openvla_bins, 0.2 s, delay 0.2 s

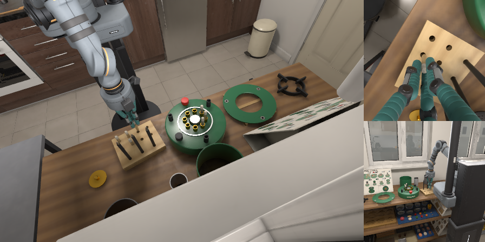R -198 6 734, 9 58 81, 98 -21 3, 11. Base. Camera 687, -9 -57 -82

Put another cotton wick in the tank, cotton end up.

159 112 118 128 128 128 16 128 128 128
